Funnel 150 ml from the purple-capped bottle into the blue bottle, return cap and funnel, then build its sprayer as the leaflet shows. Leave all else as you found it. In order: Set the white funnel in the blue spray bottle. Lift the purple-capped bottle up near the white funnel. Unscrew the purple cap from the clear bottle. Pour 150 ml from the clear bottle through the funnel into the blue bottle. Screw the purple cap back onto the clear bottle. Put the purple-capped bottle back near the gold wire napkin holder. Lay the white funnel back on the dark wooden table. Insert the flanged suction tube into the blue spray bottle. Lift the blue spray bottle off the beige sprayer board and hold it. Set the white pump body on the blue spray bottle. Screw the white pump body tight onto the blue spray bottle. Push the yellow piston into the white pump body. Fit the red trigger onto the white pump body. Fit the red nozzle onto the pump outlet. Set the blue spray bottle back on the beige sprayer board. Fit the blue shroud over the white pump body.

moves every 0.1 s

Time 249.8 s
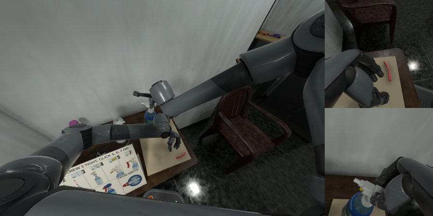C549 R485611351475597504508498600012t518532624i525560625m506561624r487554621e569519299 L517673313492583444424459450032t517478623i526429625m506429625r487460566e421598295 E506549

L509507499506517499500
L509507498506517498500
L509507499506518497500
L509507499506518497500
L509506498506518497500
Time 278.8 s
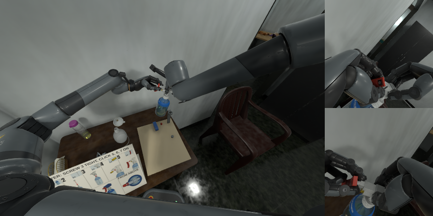C549 R507595362470594517551501586011t515534623i525561625m506563625r487554621e576508290 L495595367590519461460500408006t513466622i525441624m506445623r486457556e395579288 E506549

Rr500498499 L499499500t500502500i500498500m500497500
Lt501505500i501494500m500492500r500501502
Lt503511501i501490500m500488501r500501505
Lt504512501m500489501r500503506
Lt503507501m500493501r500502506
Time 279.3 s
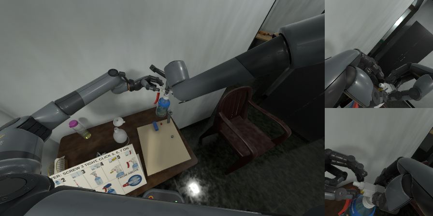C549 R507596362470594517551501586011t514534623i525560625m506563625r487554621e576508290 L495594367590519461460500408028t516477623i526431624m506432624r487460562e395579288 E506549

Lt501501501m500497501r500501505
Lr500500504
L498500500
L487497505
L477495510
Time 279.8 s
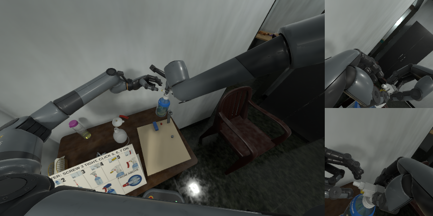C549 R507596362470594517551501586011t514534623i525560625m506563625r487554621e576508290 L491594368590519461460500408029t516477624i526430624m506430625r487460566e394579288 E506549

L482495508
hold
hold
L501500499
hold
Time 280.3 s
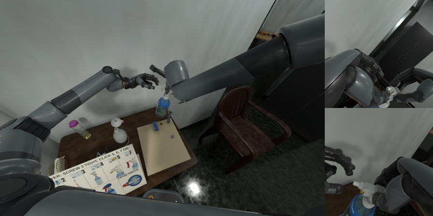C549 R507595362470594517551501586011t514534623i525560625m506563625r487554621e576508290 L488593370590519461460500408029t516477624i526430624m506430625r487460566e394579287 E506549

hold
hold
hold
hold
hold
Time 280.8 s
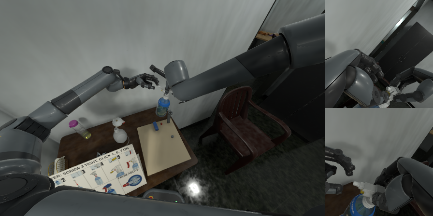C549 R507595362470594517551501586011t514534623i525560625m506563625r487554621e576508290 L488593369590519461460500408029t516477624i526430624m506430625r487460566e394579287 E506549

L493498503
L486495507e501503499
Rt505528488 L485488514499497503500e499494502
L488482518498494507500
L492483518497492511500
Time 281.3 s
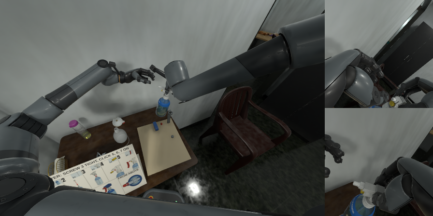C549 R507596362470594517551501586011t515534623i525560625m506563625r487554621e576508290 L482588376591525465465495406029t516477624i526430624m506430625r487460566e393575288 E506549

L496489515496490514500
L496495512496489515500
L494501511497489514500
L492508510497489514500
L490513510497489514500
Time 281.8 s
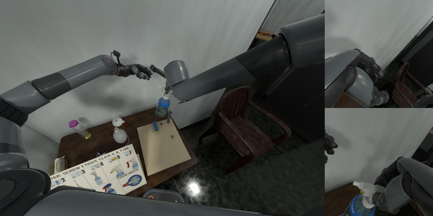C549 R507595362470594517551501586011t515534623i525560625m506563625r487554621e576508290 L479589384586546480487482402029t516476624i526430624m506430625r487460566e390559290 E506549

L489517509497489514500
L489521507497489514500
L488524506497489514500
L487528505497489514500
L485532504498489515500
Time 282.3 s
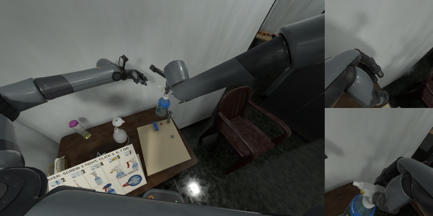C549 R507595362470594517551501586011t515534623i525560625m506563625r487554621e576508290 L471603388574567493512476404029t516476624i526430624m506430625r487460566e390553290 E506549

L484535503498489515500
L484537503497489514500
L483540502497489514500e505509505
L481542501498489514500e505511505
L480542500498489514500e506516505
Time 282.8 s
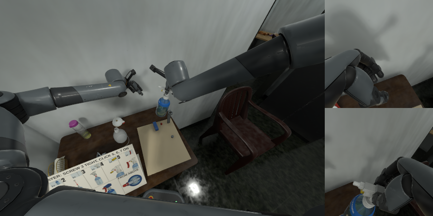C549 R507595362470594517551501586011t515534623i525560625m506563625r487554621e576507290 L461625389554584502537478410029t516476624i526430624m506430625r487460566e392557292 E506549

L479544499498488514500e507518505
L478544499498489514500e508517505
L477546498498489514500e510520506
L477545498498489514500e512520507
L476545497498489514500e514519508
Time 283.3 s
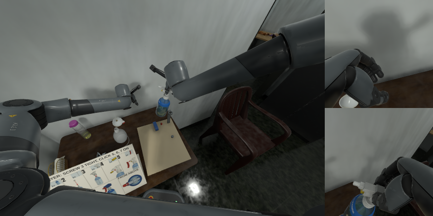C549 R507595362470594517551501586011t515534623i525560625m506563625r487554621e576508290 L448650388530595507560487421029t516476624i526430624m506430625r487460566e397567295 E506549

Rt506529488 L475544496498489514500
L474544496498488514500
L473543495498488514500
L471541495498488514500
L471539495498489513500
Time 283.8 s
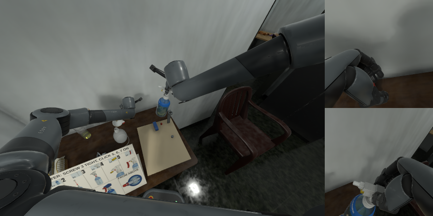C549 R507596362470594517551501586011t515534623i525560625m506563625r487554620e576508290 L432673386503600506577502436029t516476624i526430624m506430625r487460566e407580299 E506549

L477531496499491511500
L483522496499493508500e516512502
L491510497
L497502499500499502500
hold
